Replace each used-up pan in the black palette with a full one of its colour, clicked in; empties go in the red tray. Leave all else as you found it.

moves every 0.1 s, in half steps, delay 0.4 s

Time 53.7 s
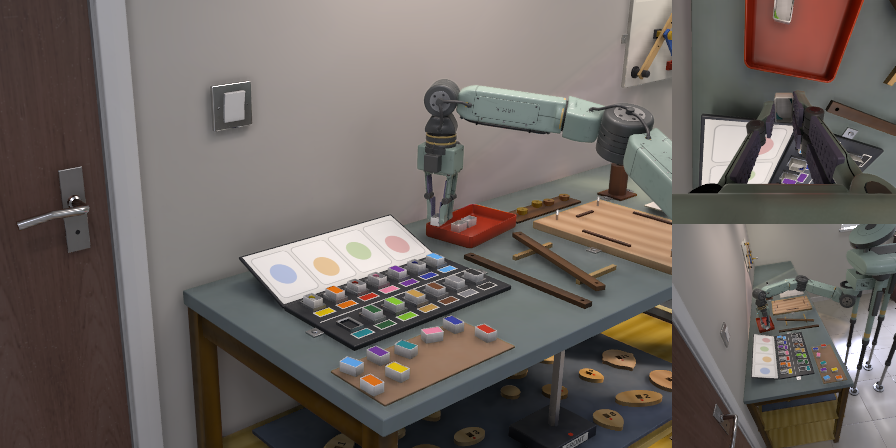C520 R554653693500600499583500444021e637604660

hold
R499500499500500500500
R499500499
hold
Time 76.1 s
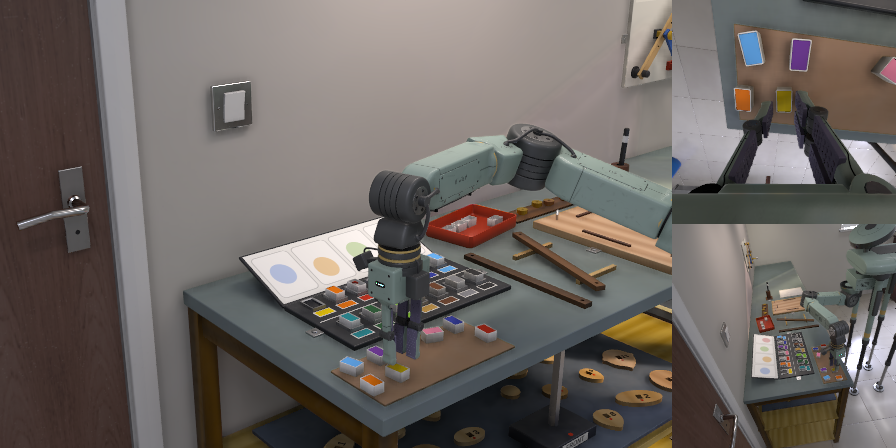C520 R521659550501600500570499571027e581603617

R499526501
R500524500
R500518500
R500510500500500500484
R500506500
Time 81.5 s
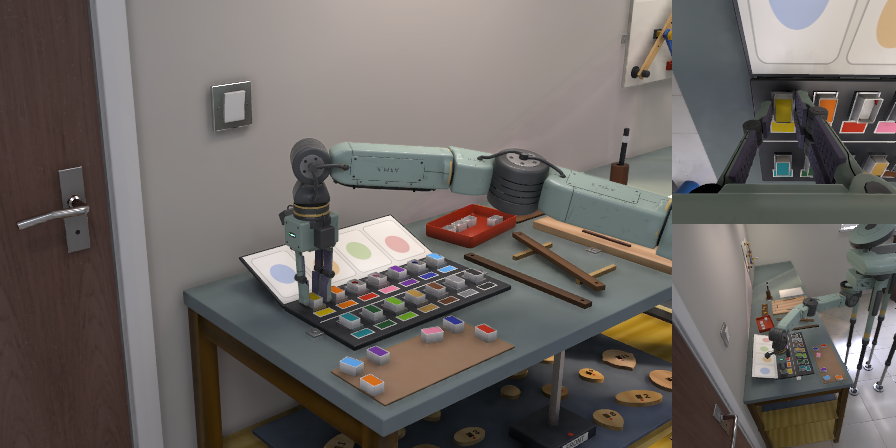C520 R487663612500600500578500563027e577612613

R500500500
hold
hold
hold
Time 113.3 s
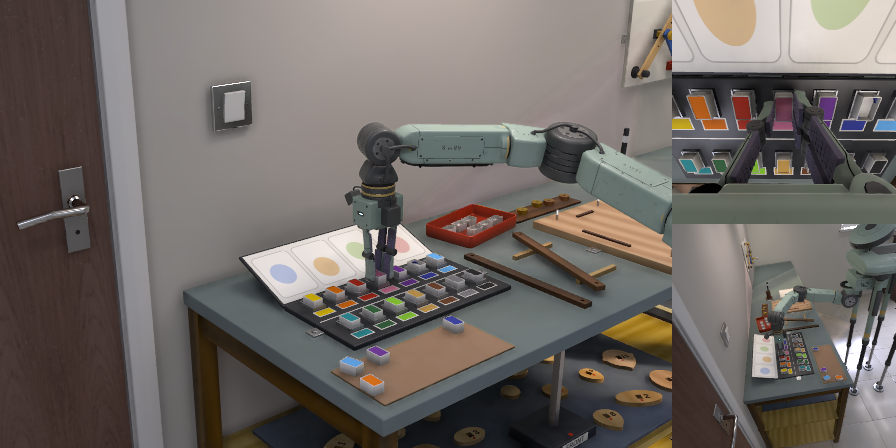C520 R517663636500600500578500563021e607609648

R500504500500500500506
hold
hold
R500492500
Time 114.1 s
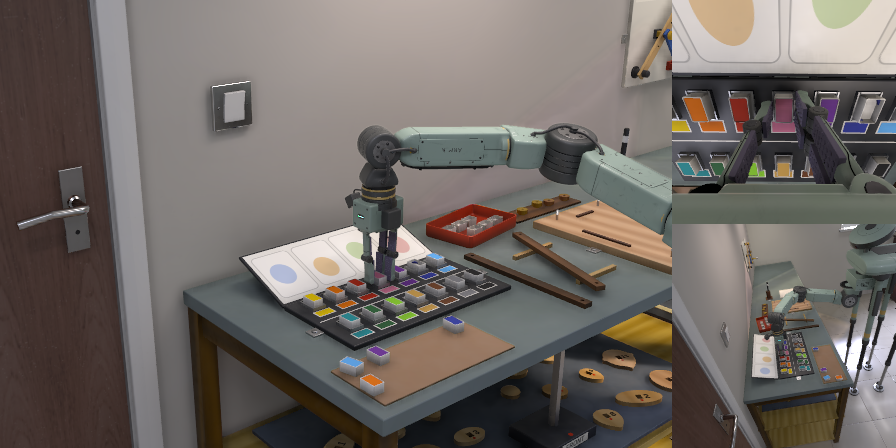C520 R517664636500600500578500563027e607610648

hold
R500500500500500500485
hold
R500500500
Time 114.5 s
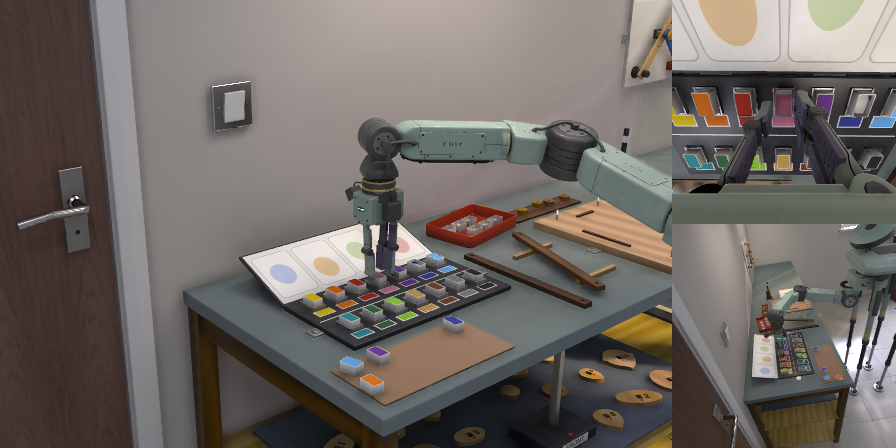C520 R517660636500600500578500563027e607608647

hold
hold
hold
hold
hold
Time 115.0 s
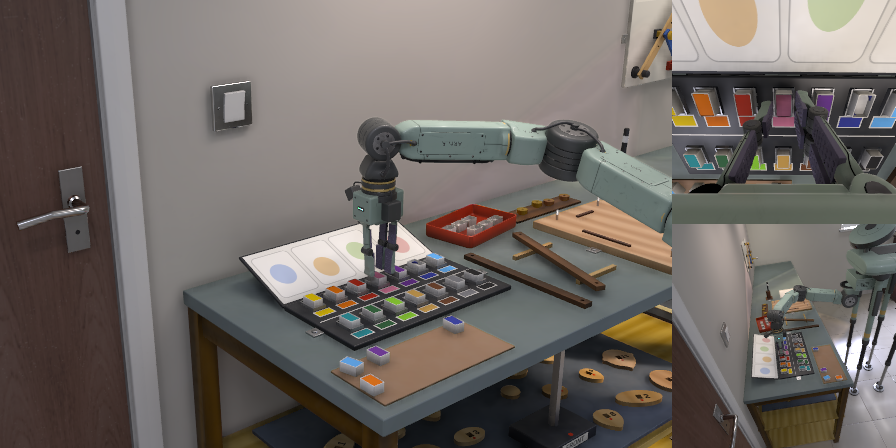C520 R517660636500600500578500563026e607608647

R500504500
R500510500
R500522500
R500536500
R500542500
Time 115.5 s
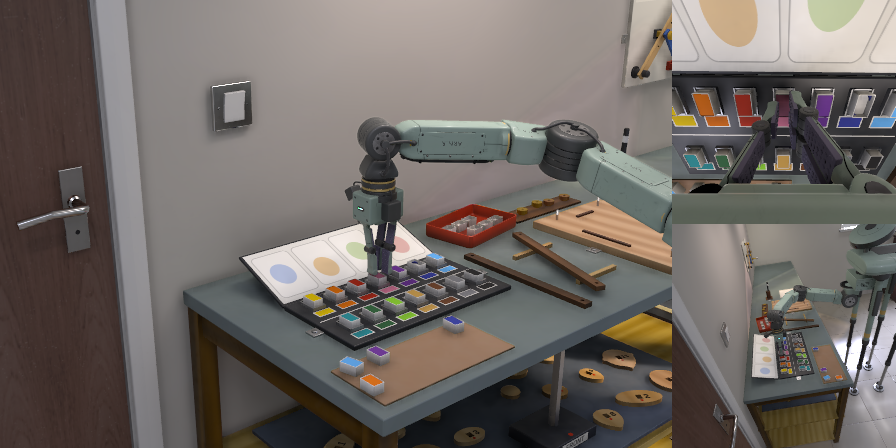C520 R517660636500600500578500563012e607608647

R500542500500500497500
hold
hold
R500530500
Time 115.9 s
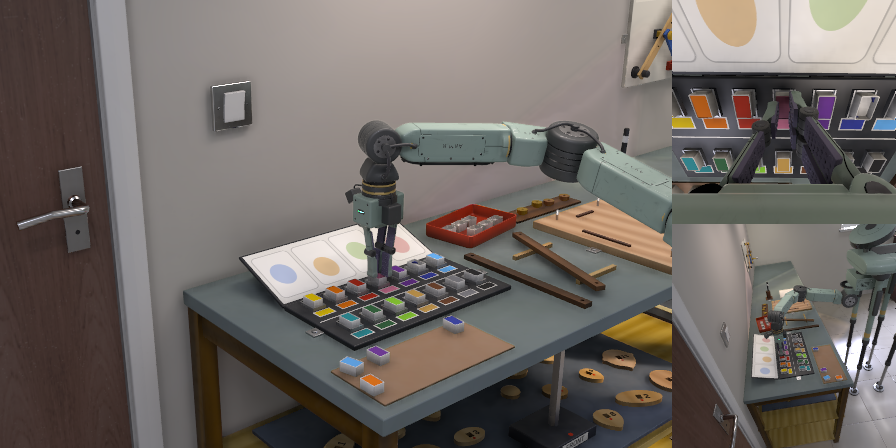C520 R517662636499600500578501563012e607609648

R500516500
R501494501
R506472505500500500515
R522464518
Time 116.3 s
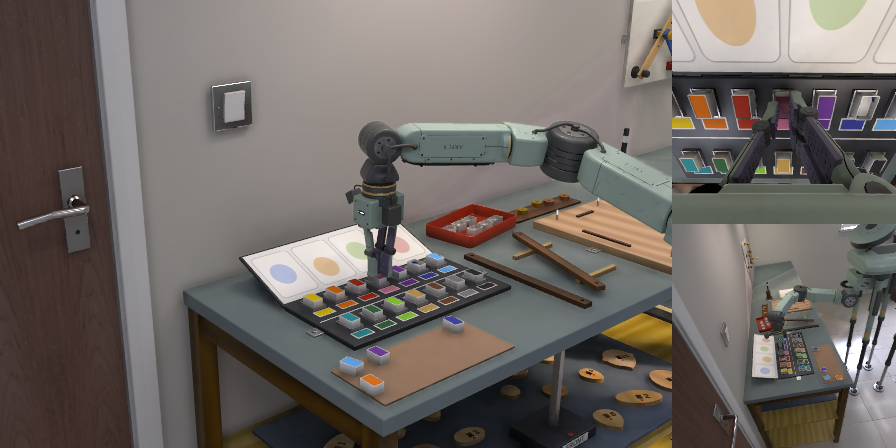C520 R517662636499600501578500563012e607609648

R539474531
R557492547
R569498555
R569500553
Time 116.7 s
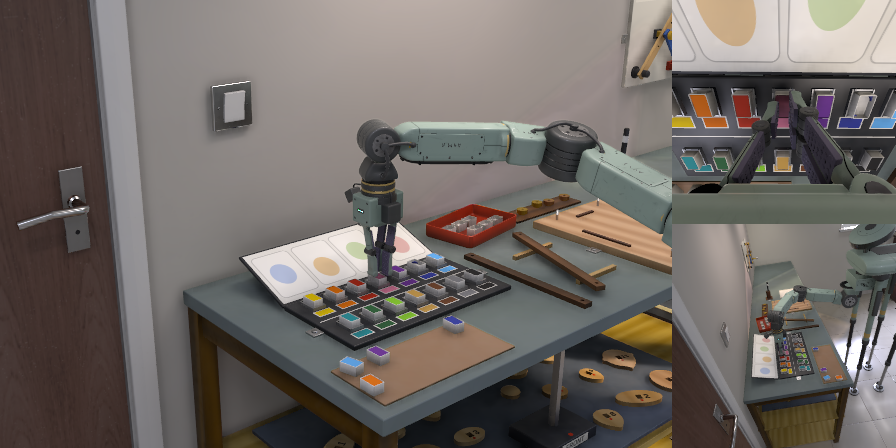C520 R518660636500600500578500563012e607608647

R555504543499500499500e555508526
R535518527
R516530512
R504530504
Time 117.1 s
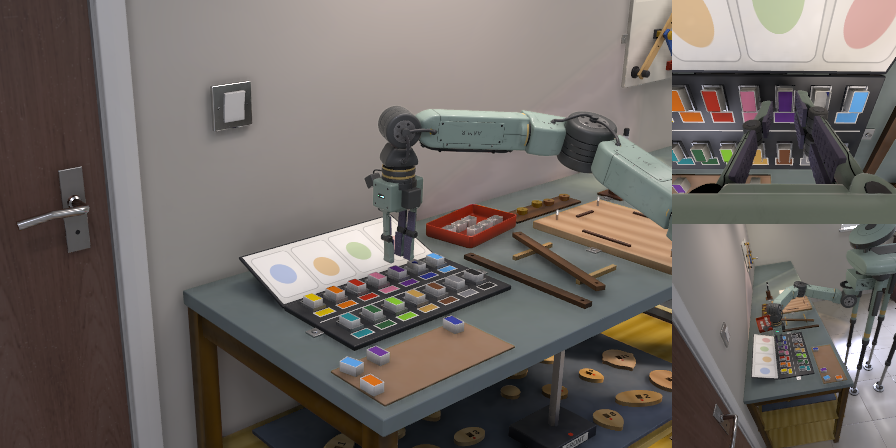C520 R529657645500600501578500563027e619605654

R500524503
R500516500
R500510500500500500484
R500506500
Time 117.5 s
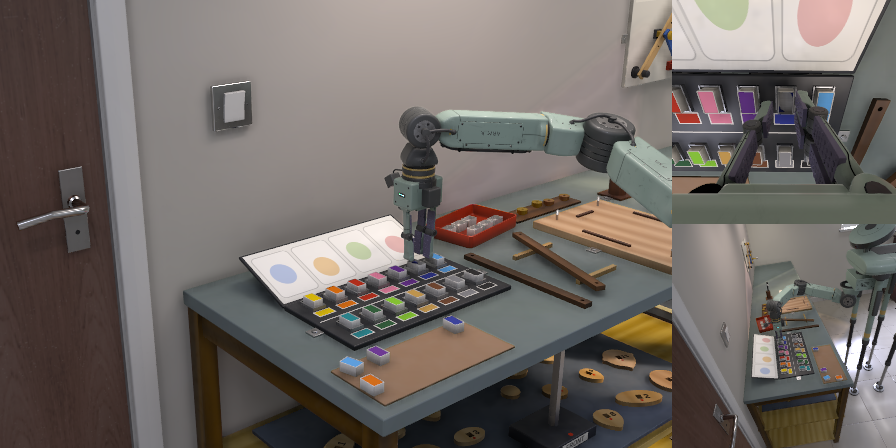C520 R537660652500600500578500563027e627608658

hold
hold
hold
hold
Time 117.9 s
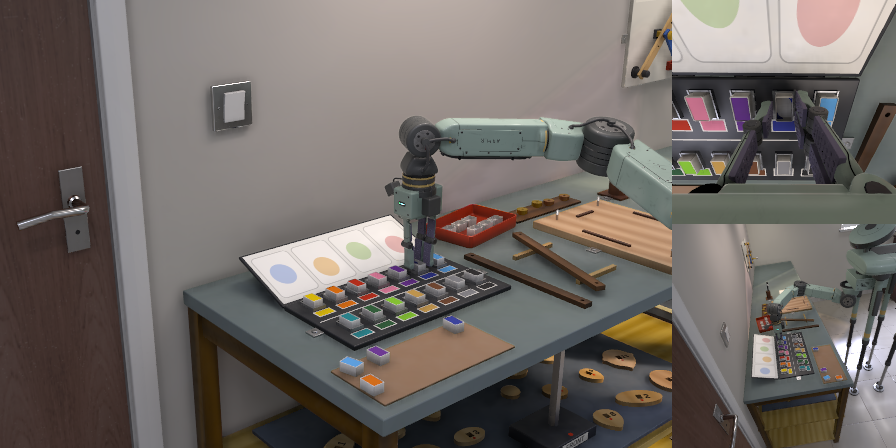C520 R537664652500600500578500563027e627609658

hold
R500490500
R501478499
R501460499
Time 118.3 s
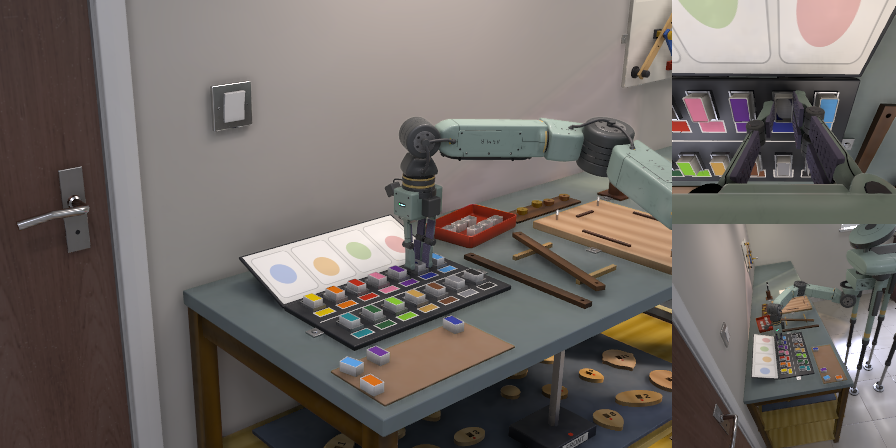C520 R538664652500600500578500562021e627609658

R501456501
R503464508500508500500
R509470517500520500500
R520480532500536500500
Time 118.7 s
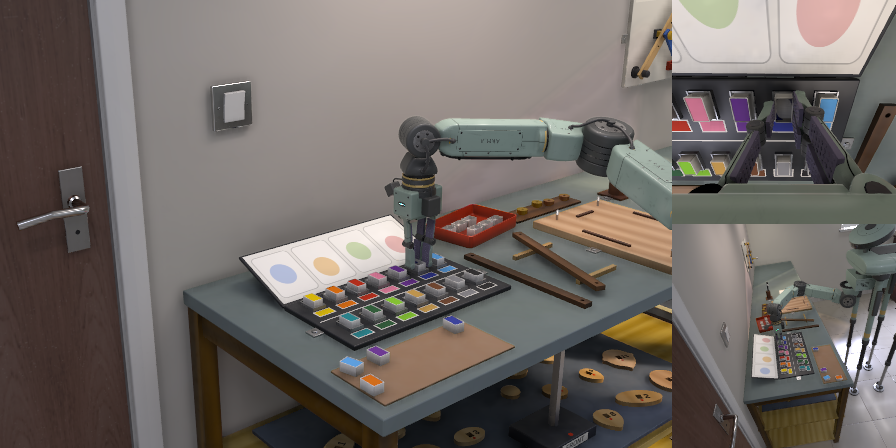C520 R537662652500600500578500563021e628609658

R530492547500548500500
R541500562500554500500
R547502570500556500500
R548500575500558500500
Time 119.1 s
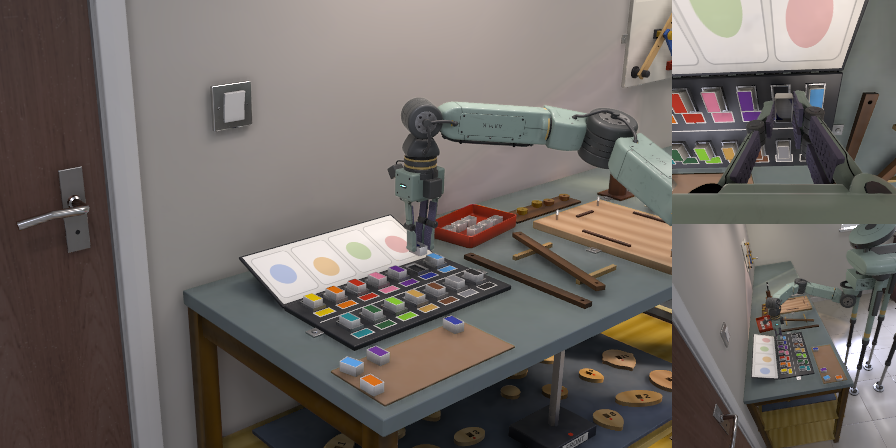C520 R539654654500600500582500557021e628604657

R550500576500558500500
R549500573501556499500
R550500576501556499500
R548500575501556499500
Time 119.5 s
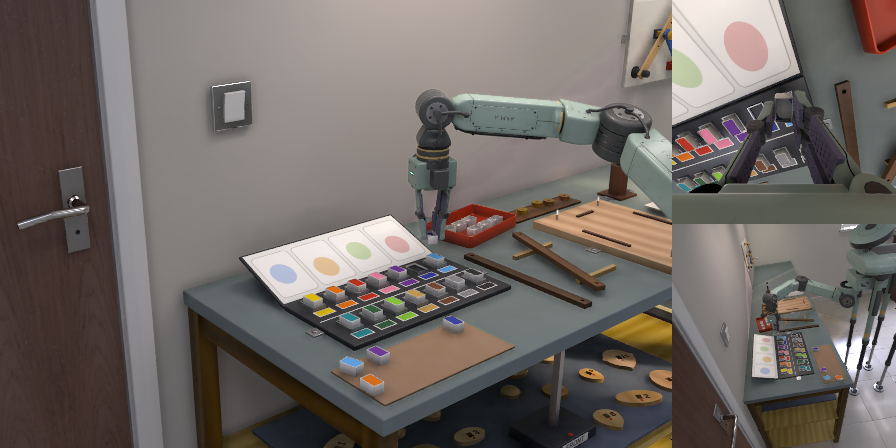C520 R546653666500600500597500523021e636603659

R548502572500556500500
R541508562500556500500
R535514554500554500500
R524520536501540499500
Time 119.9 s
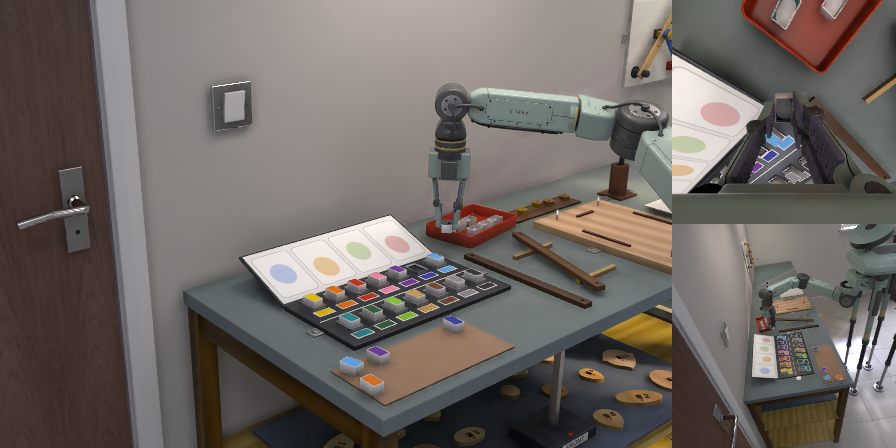C520 R557653682500600500598500480021e644602660

R515520522501524499500
R505512510500512500500
hold
hold
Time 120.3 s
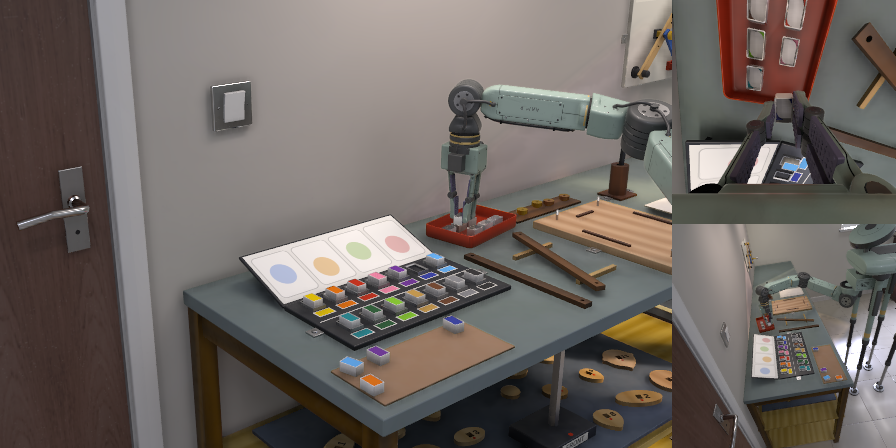C520 R566655695500600499582500442021e649602661

hold
hold
R499508499
R497516497500498500500
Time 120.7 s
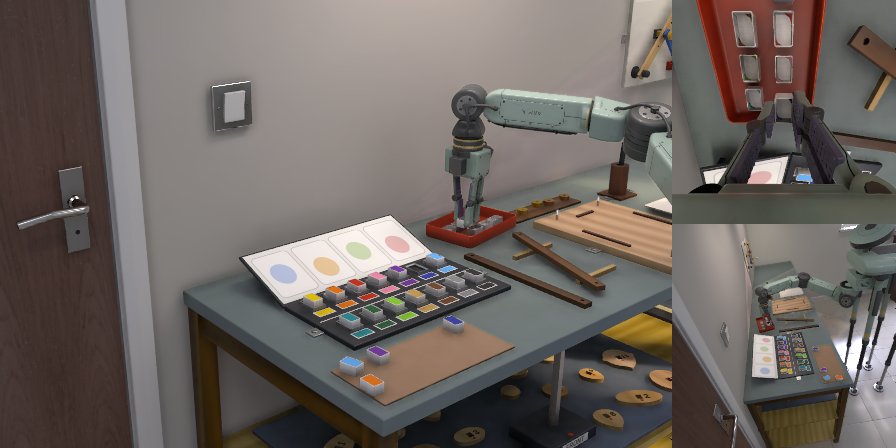C520 R568657698500600500574499433021e650603661

R499528499
R499534499e506522505
R500530500
R500520500
R501510501
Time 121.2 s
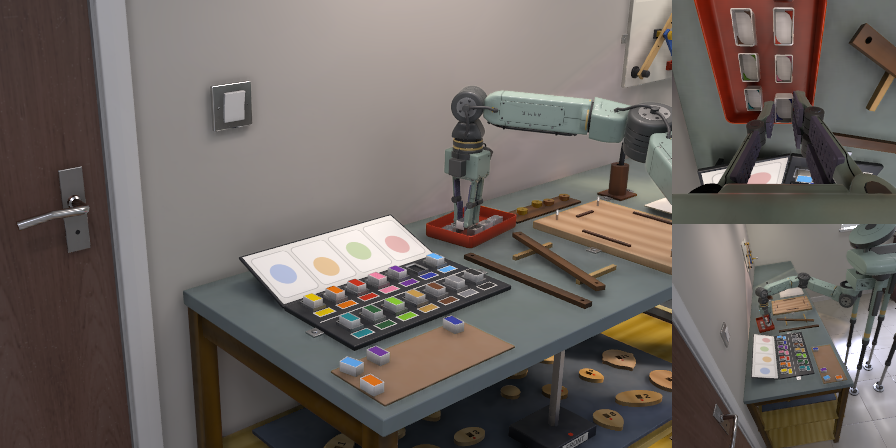C520 R568659698500600500574499433021e650604662

R500508500500500500510
R500504500500500500506
hold
hold
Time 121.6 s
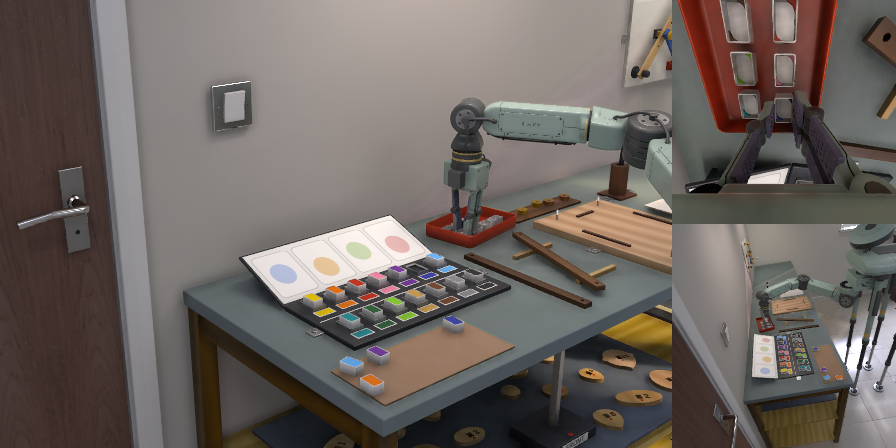C520 R567665698500600500575500434021e650607663

hold
hold
R500486500
R500472500
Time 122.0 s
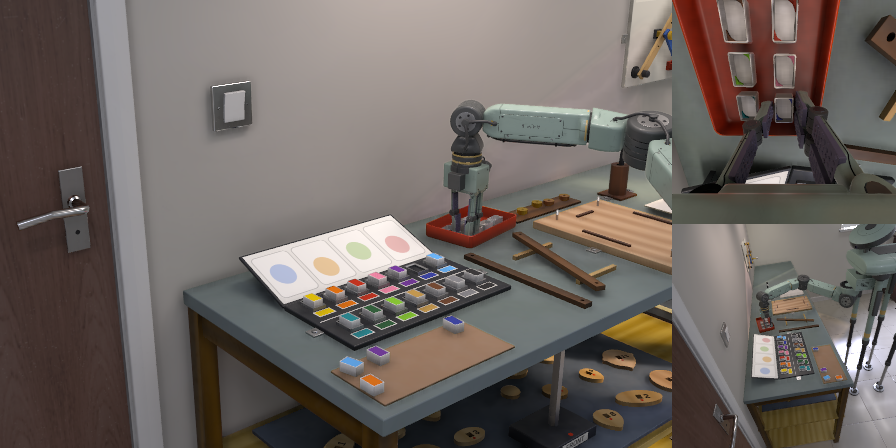C520 R567666698500600500575500434027e650608663

R498456493500498500500
R497452483500494500500
R491466459500488500500
R489486435500480500500
R485498410500470500500
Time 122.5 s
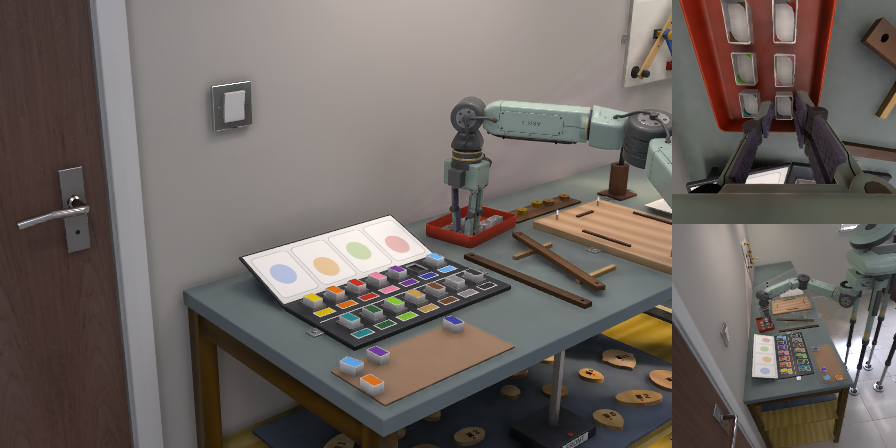C520 R567663698500600500575500434027e650606662

R482500393500462500500
R480500389500460500500
R479500385499458499500
R479500385499458499500
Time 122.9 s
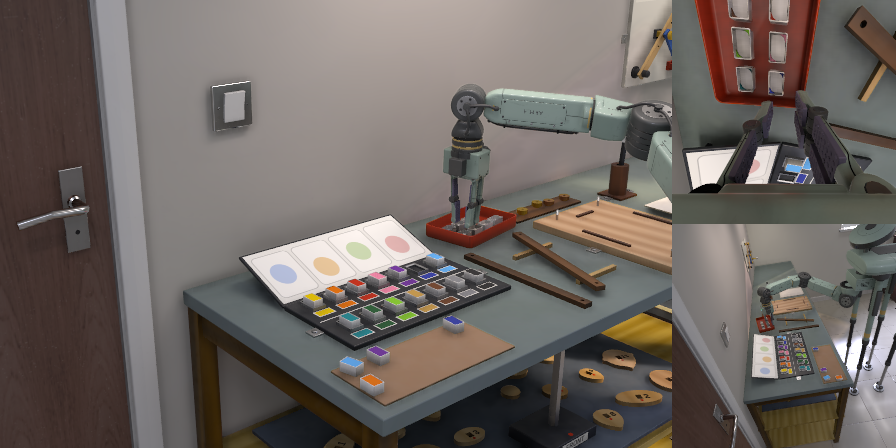C520 R566656690500600500580500440027e651602661

R479500388497458500500
R480500386497458500500
R480500386497458500500e465504497
R479500385500458500500e457504496
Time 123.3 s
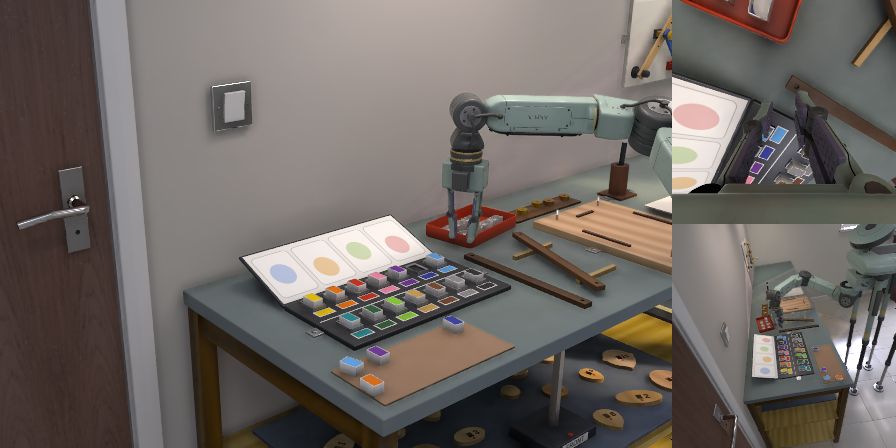C520 R562656667500600501594500466027e652600661

R480500389500460500500
R479500388499460499500
R480500389497460500500
R479500388499458501500
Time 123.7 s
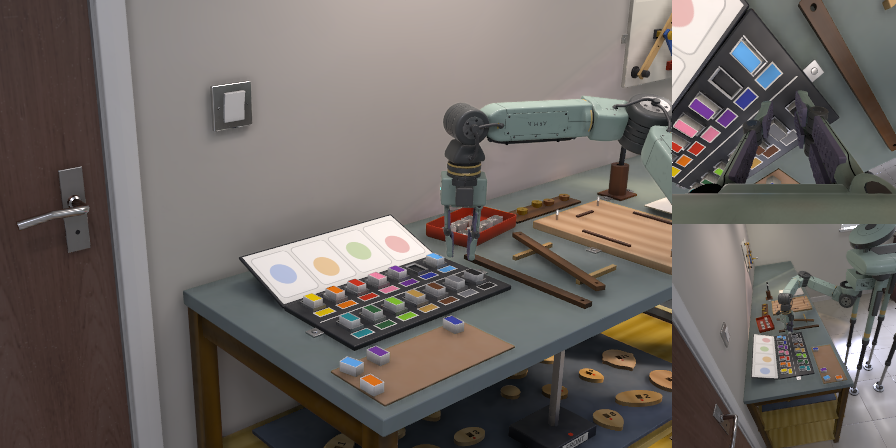C520 R558656642500600500600500496027e646599660

R480500389500460500500
R480504395499462499500
R482510407497468500500
R489516432499478501500
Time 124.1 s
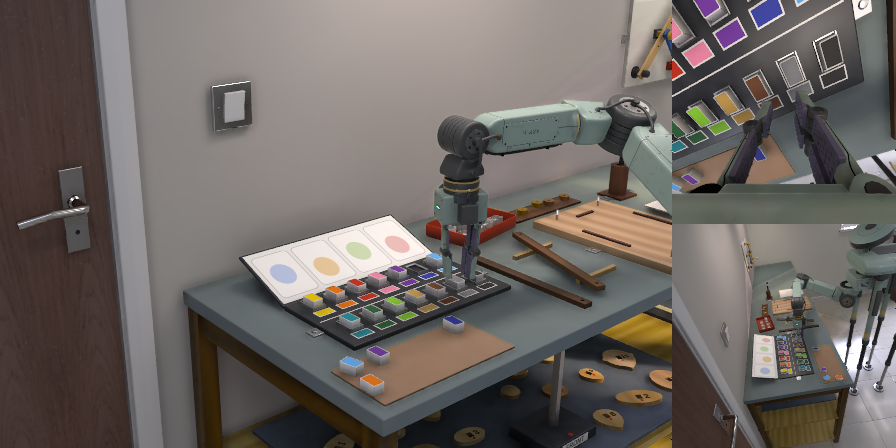C520 R553656618500600500596500526027e634599657

R493518455499486501500
R497512483
R498504496
R500500500500500500500
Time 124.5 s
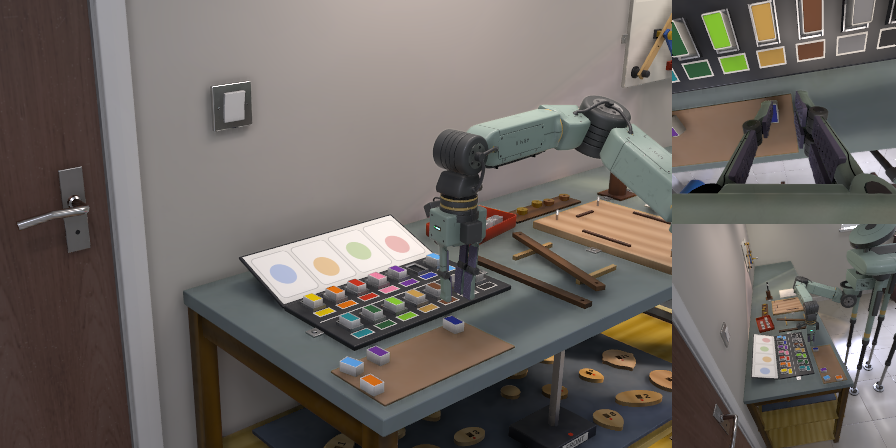C520 R549657596500600500586499552027e620598652

hold
R500502500
R501510501
R503520503500502500500
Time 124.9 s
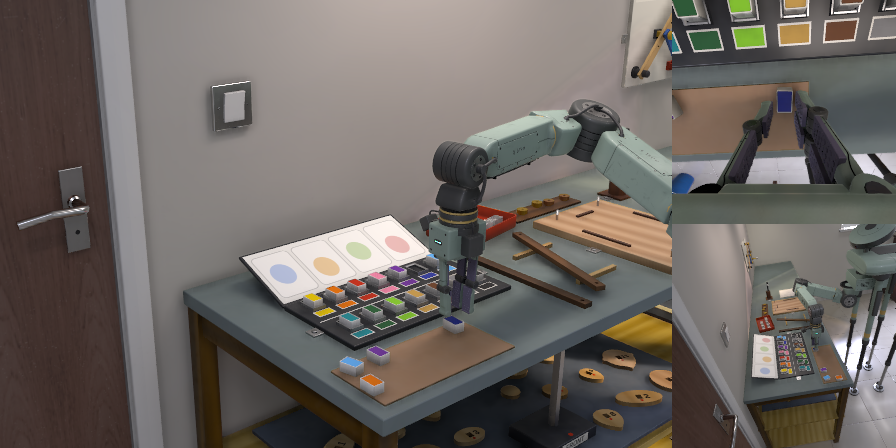C520 R548659590500600500582500557027e616599650

R500526503
R500524500
R500518500e496516504
R500510500500500500484
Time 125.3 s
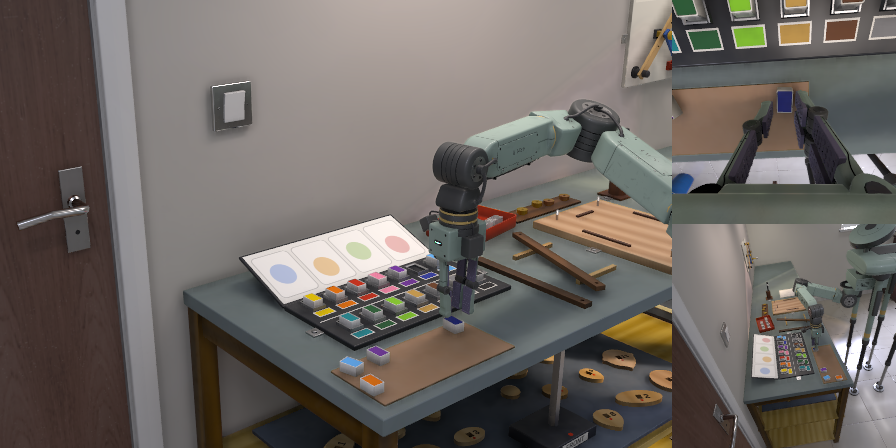C520 R548660590500600500582500557027e616600650

R500506500
hold
R500502500
hold
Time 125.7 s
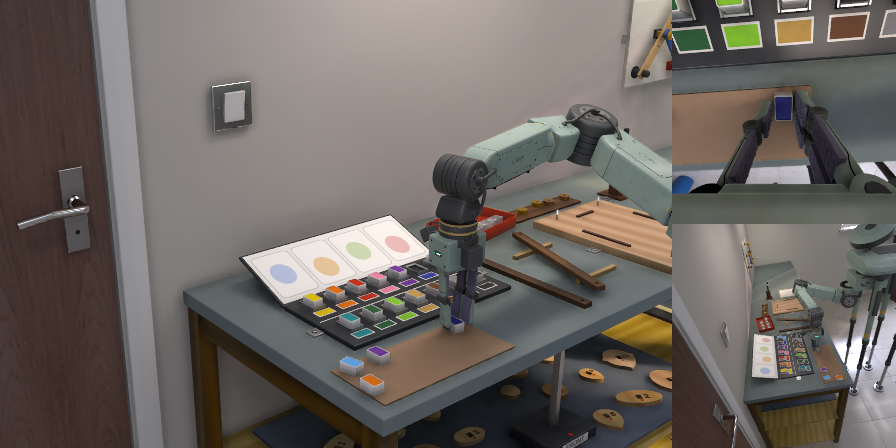C520 R548665591500600500583500556027e616602651

hold
hold
hold
R500490500
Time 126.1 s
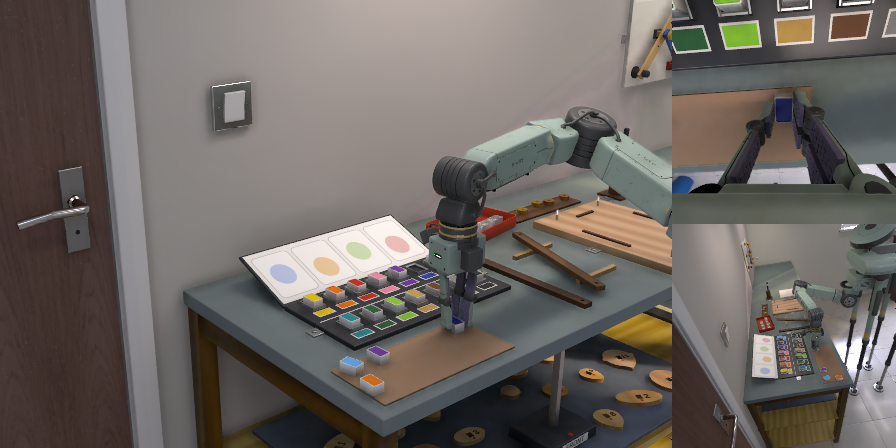C520 R548666591500600500583500556021e615603651

R500476500
R499458504
R499448513
R494458533
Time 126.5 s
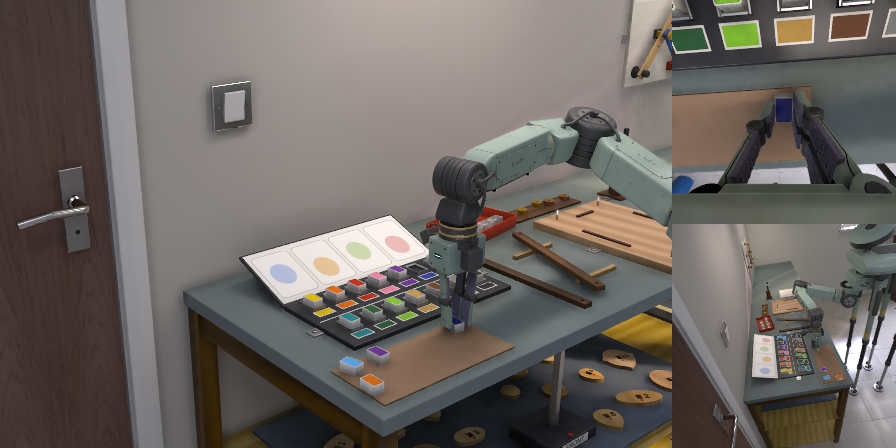C520 R548666591500600500583500556021e615603651

R491476554500498500500
R485490578
R482498593500496500500
R483502604500496500500
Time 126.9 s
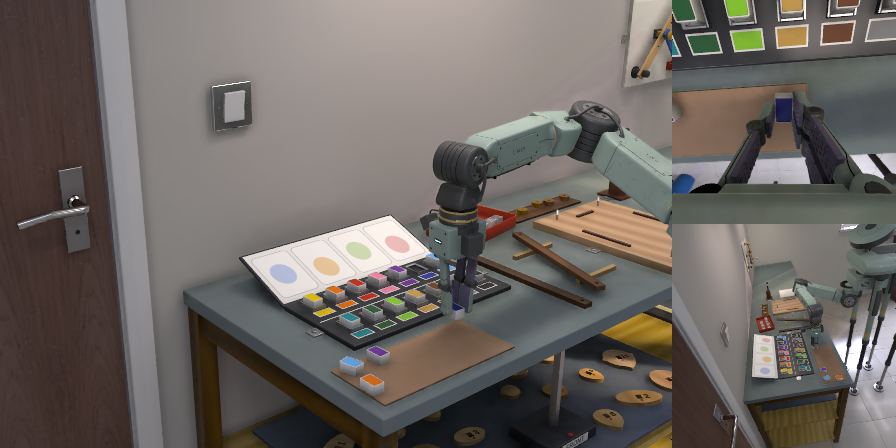C520 R548658592500600500583500556021e617599651

R481502605500496500500
R481500603501496501500
R481500605503496500500
R483500601503496500500e509518508
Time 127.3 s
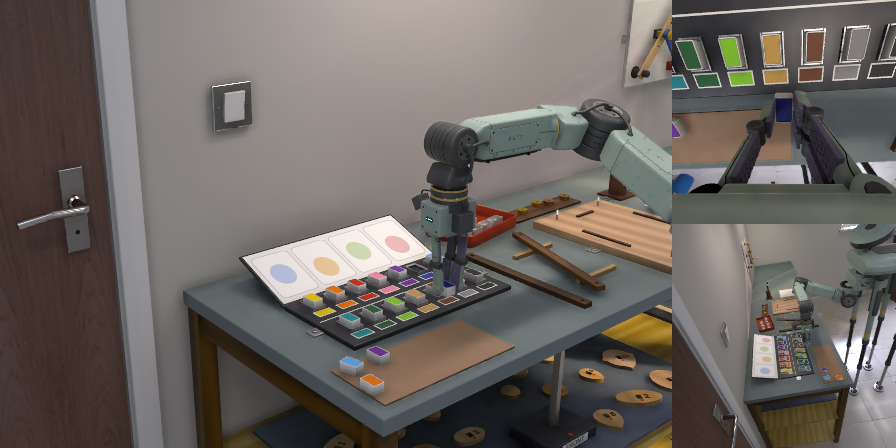C520 R545655607500600500581500558021e623600654

R483500601500496500500
R485502590500496500500
R487504573
R490514546
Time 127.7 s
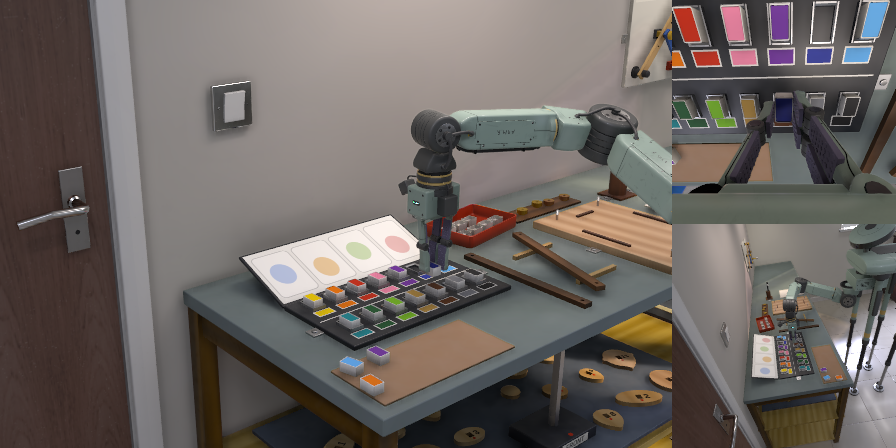C520 R542655629500600500580500560021e627603657

R494524524
R496526510
R500520503
R501512499
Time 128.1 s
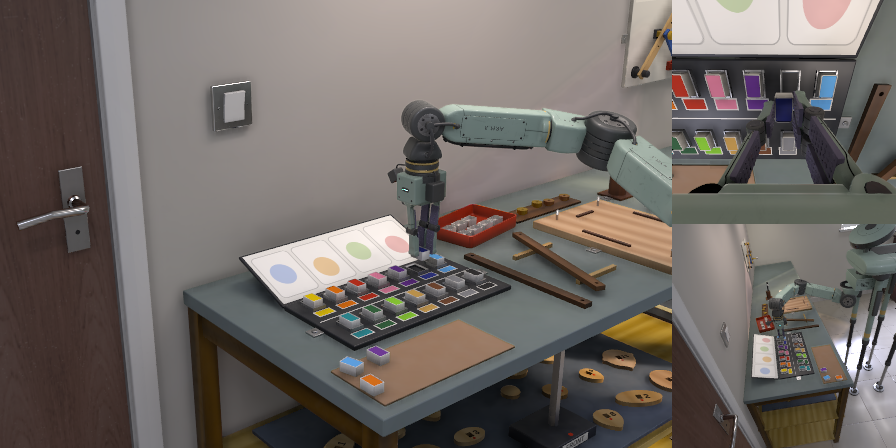C520 R538655649501600499578500562021e627606657

hold
hold
hold
R500508500
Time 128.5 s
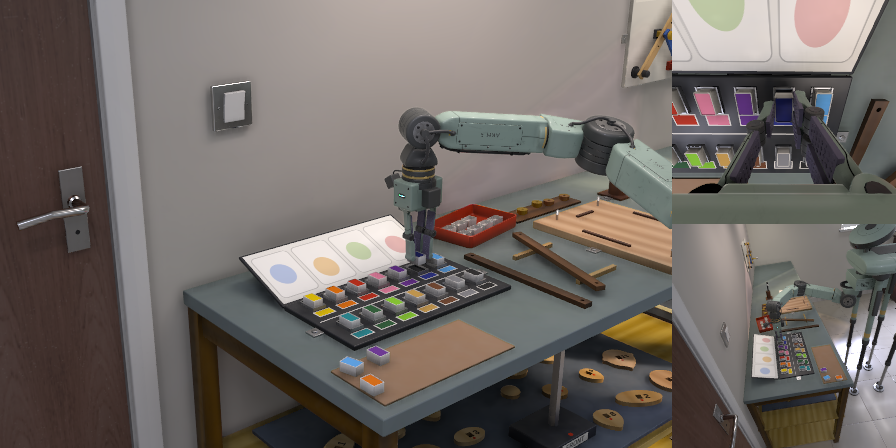C520 R538660652500600500578500563021e627609658

R500516500
R500518500
R500516500
hold
hold
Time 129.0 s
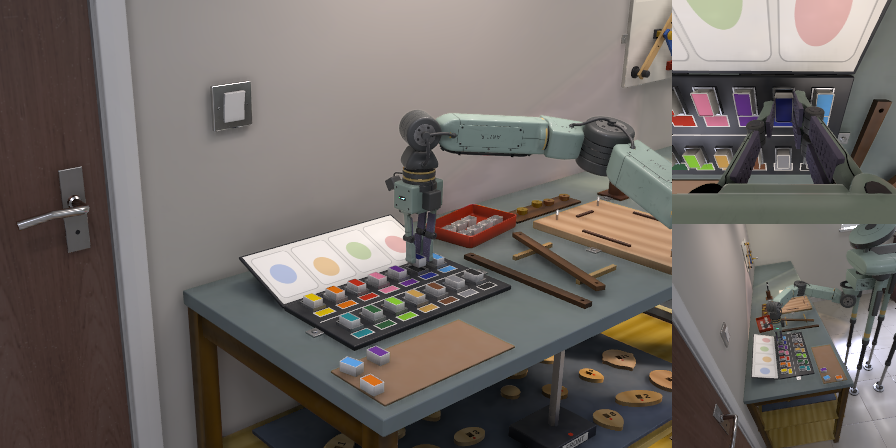C520 R538661652500600500578500562021e627609658

R500504500500500500510
R500504500500500500506
hold
hold
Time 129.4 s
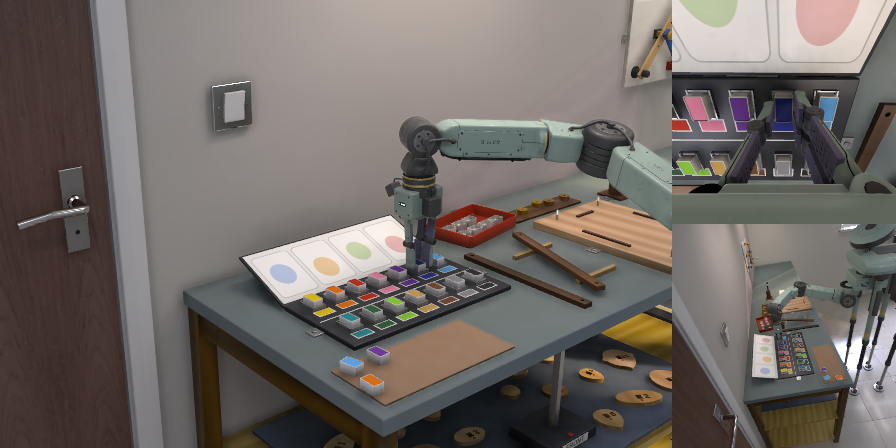C520 R538664652500600500578500562021e627611659

R500496500
R499486501
R499476501
R499480499
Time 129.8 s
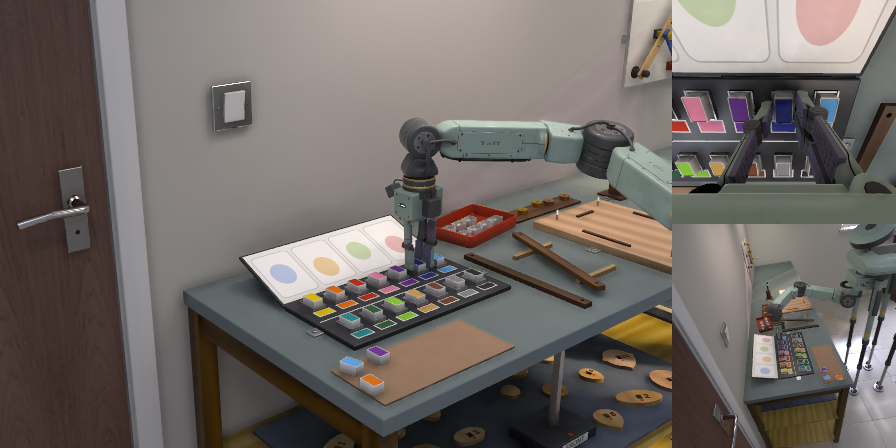C520 R538664652500600500578500562027e627611659

R501490499
hold
hold
R500500500500500500485
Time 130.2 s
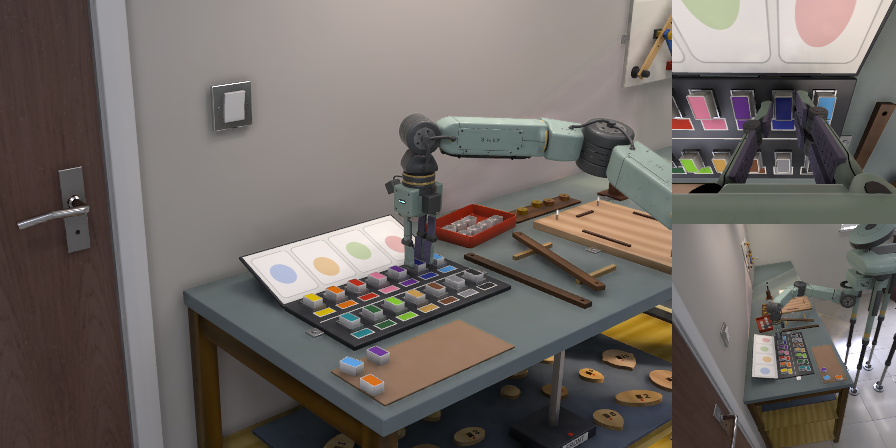C520 R538662652500600500578500562027e627610658

hold
hold
hold
hold
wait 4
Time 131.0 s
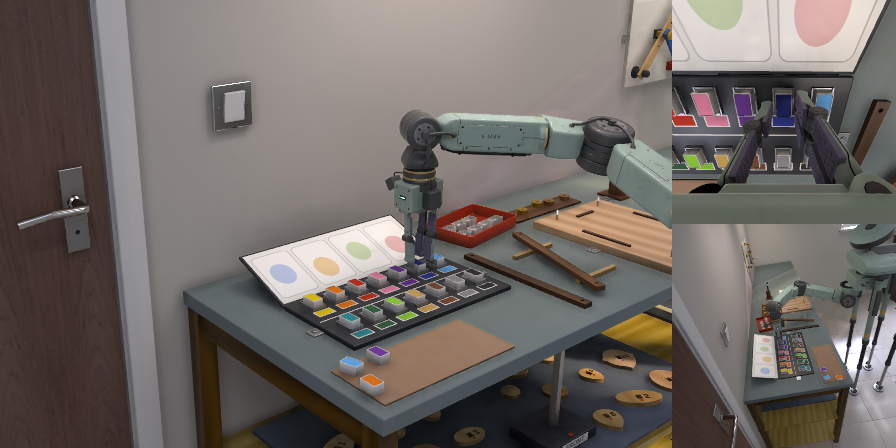C520 R538660652500600500578500562027e627609658

hold
R500502500
R500508500
R500516500
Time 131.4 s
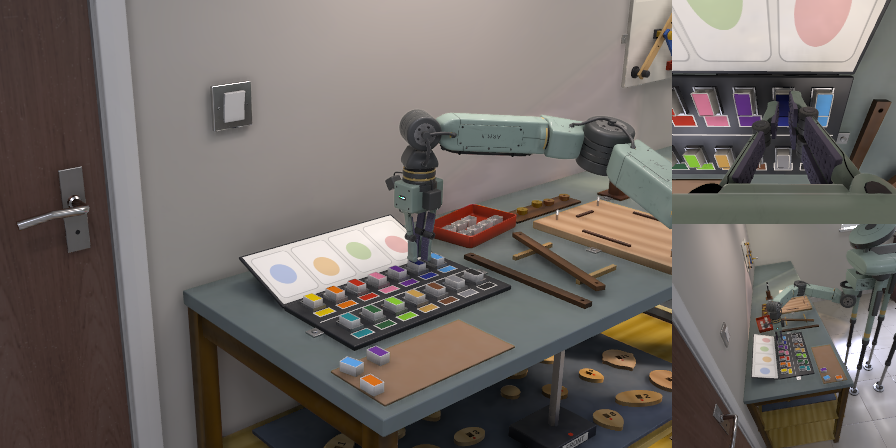C520 R538660652500600500578500562012e627609658

R500530500
R500542500
R500544500
hold
hold
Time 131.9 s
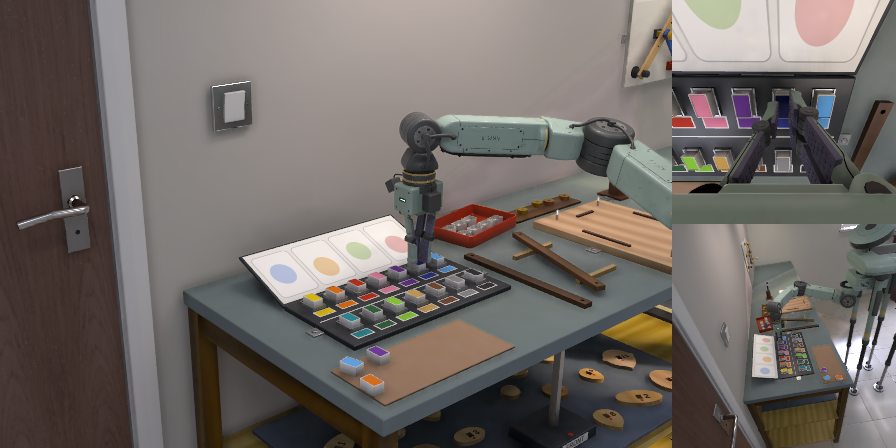C520 R538662652500600500578500562012e627610658

R500530500
R500514500
R500486500
R500452500500498500540
R503424497500500500540
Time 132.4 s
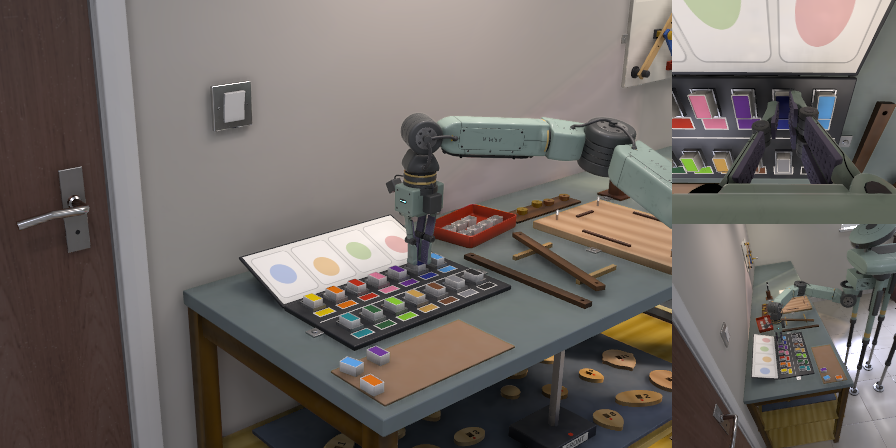C520 R538662652499600501578500562012e628610659

R508414494500500500540
R526420483500500500540
R543420474500500500540
R553418467500500500540
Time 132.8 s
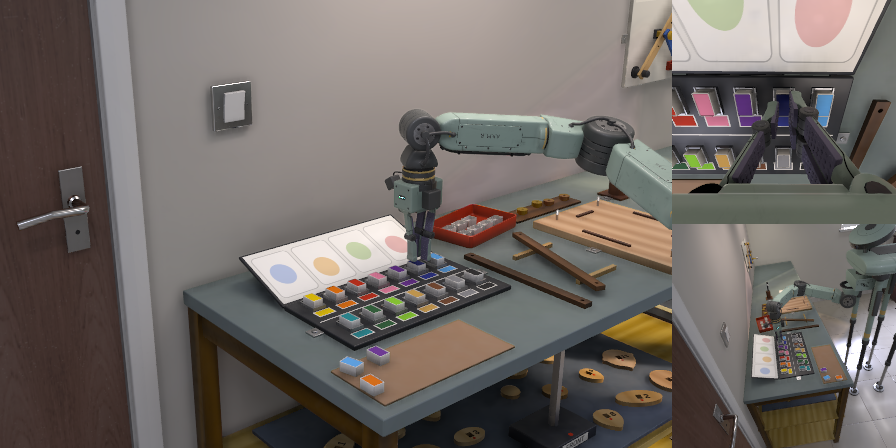C520 R538658652500600500578500563012e627608658

R551424468500500500540
R535442477499500499540
R517462488499500499540
R503482497499500499540
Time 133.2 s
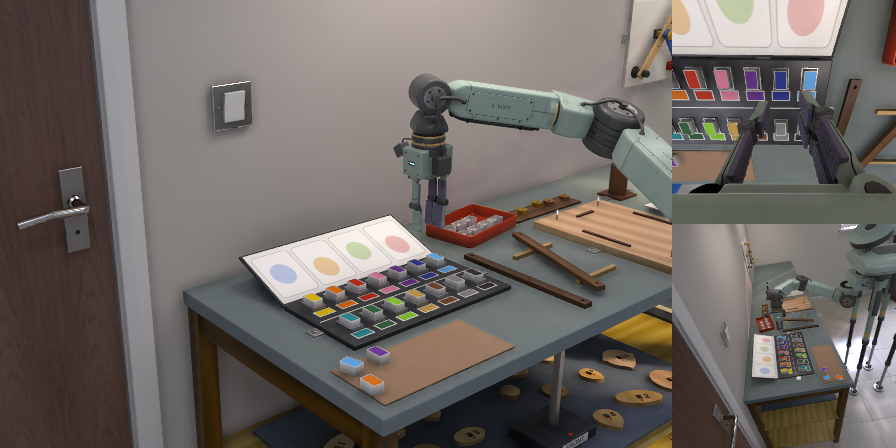C520 R543641649500600500578500563040e631599656

R500496500499500499540
R500500500500500500535
hold
hold
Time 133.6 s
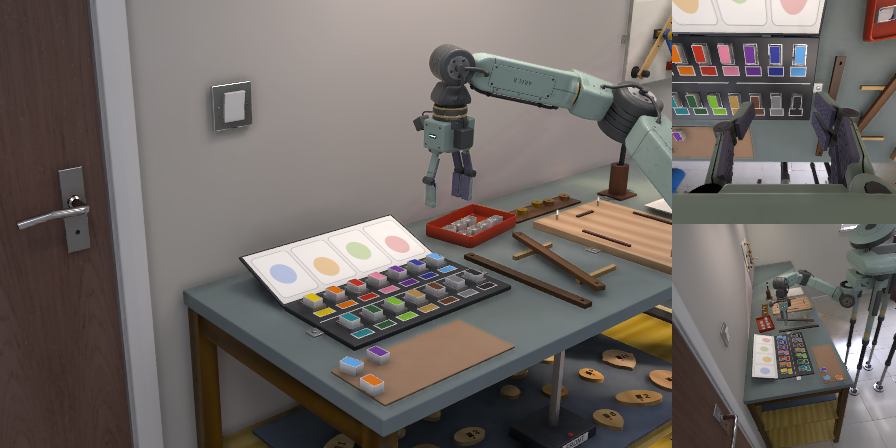C520 R550628644500600500578500563076e636592655

hold
hold
hold
hold
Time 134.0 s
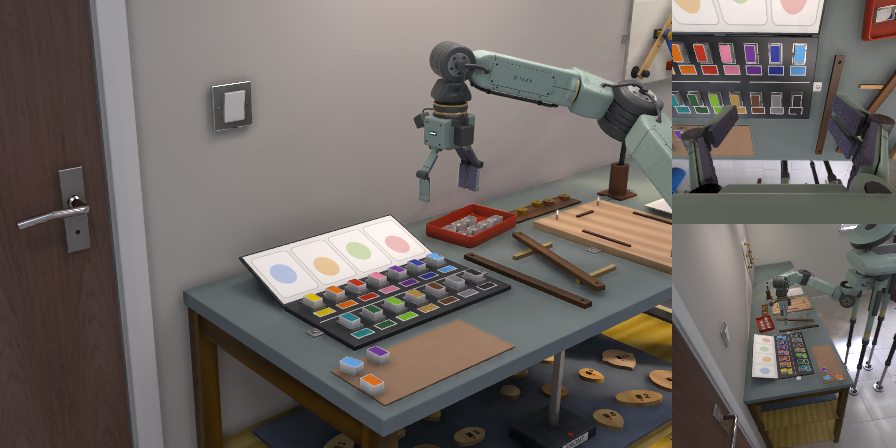C520 R550627644500600500578500563111e636592655

hold
hold
hold
hold
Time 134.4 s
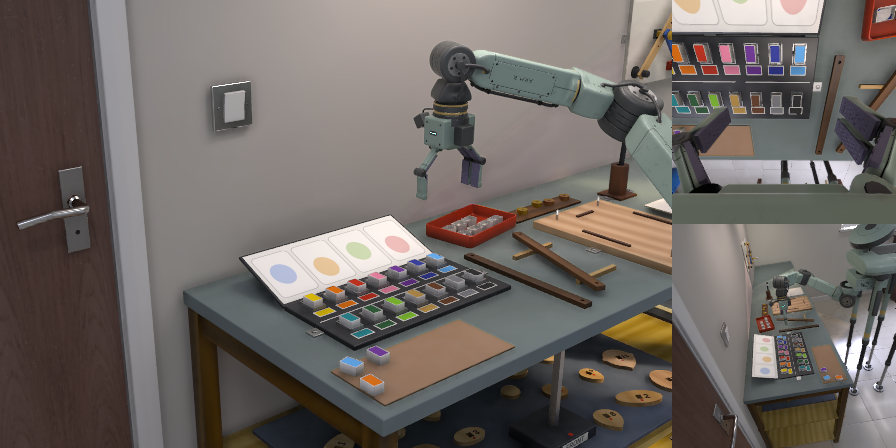C520 R550627644500600500578500563120e636592655

hold
hold
hold
hold
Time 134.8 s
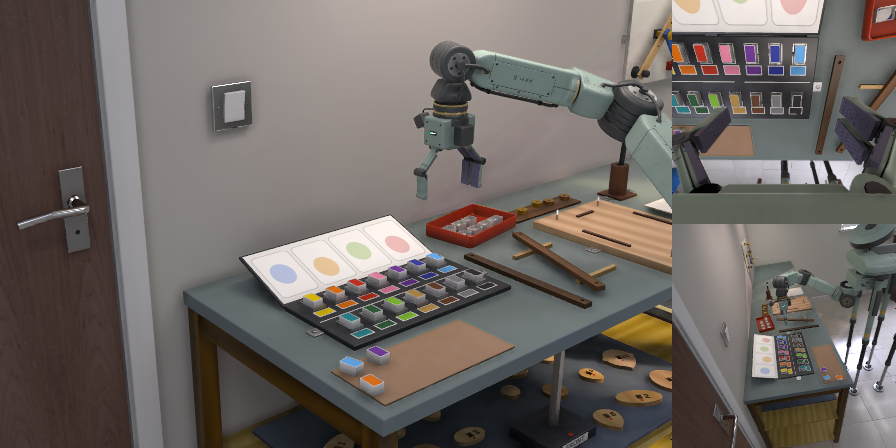C520 R550627644500600500578500563120e636592655

hold
hold
hold
hold
